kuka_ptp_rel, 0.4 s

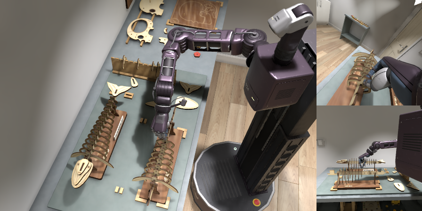R joints 79 32 -91 102 79 -42 15, 477 49 184, -11 16 -98, 52 85 8, 0, tips 13 33 104, 14 44 105, 5 38 53, -9 35 47, -18 35 43. Torso joints 739. Base. Camera 637 659 1289, -12 -57 -81, -98 21 0

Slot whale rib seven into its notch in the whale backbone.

PTP_REL {A1 0.00, A2 -0.50, A3 -0.20, A4 -0.68, A5 0.56, A6 -0.56, A7 -0.31}
SET_thumb({thumb_x 1.8, thumb_y 7.2, thumb_z -3.2})
SET_index({index_x 1.2, index_y -5.2, index_z -2.7})
SET_ring({ring_x 0.3, ring_y 1.3, ring_z -0.7})
